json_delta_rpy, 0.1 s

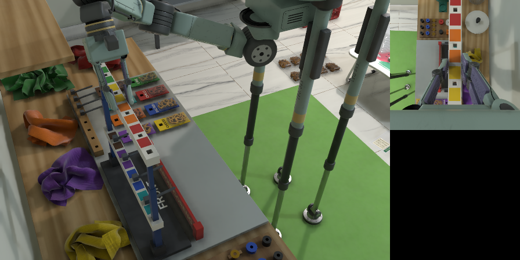R 763 270 1161, -2 50 -87, 100 3 0, 27. Base. Camera 915 1002 1742, -31 -67 -68, -91 42 0

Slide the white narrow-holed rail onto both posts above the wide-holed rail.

{"arm": {"position": {"x": -0.4, "y": 0.4, "z": -1.3}, "grip": 0.00}}
